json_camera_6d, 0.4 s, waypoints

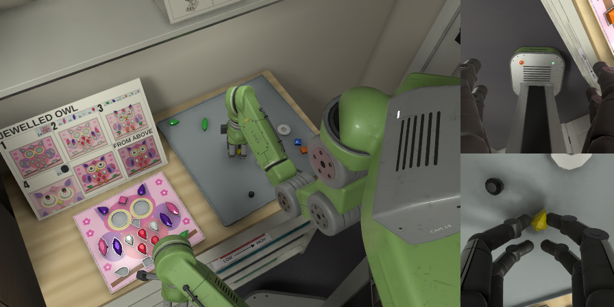R 18 -12 1426, -5 54 84, 9 84 -54, 15, tips 18 -14 147, 18 17 147, -18 12 146, -18 -13 145. L -122 344 1068, -5 54 84, 11 -83 54, 126, tips 18 74 147, 18 -74 147, -18 -74 147, -18 74 147. Base. Camera 1224, 5 -54 -84
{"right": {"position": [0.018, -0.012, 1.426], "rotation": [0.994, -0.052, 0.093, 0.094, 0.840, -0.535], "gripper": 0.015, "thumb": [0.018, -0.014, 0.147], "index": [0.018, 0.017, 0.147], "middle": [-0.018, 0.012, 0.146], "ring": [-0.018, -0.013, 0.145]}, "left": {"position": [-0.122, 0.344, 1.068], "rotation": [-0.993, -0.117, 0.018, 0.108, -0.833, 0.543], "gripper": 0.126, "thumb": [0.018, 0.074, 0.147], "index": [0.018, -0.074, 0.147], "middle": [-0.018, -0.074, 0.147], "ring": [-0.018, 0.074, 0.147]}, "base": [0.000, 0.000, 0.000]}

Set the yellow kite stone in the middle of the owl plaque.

{"right": {"position": [-0.105, 0.056, 1.351], "rotation": [0.989, 0.145, -0.037, -0.142, 0.828, -0.542], "gripper": 0.001, "thumb": [0.018, -0.009, 0.145], "index": [0.018, 0.010, 0.145], "middle": [-0.018, 0.012, 0.145], "ring": [-0.018, -0.013, 0.145]}, "left": {"position": [-0.122, 0.344, 1.068], "rotation": [-0.993, -0.117, 0.017, 0.108, -0.833, 0.542], "gripper": 0.126, "thumb": [0.018, 0.074, 0.147], "index": [0.018, -0.074, 0.147], "middle": [-0.018, -0.074, 0.147], "ring": [-0.018, 0.074, 0.147]}, "base": [0.000, 0.000, 0.000]}
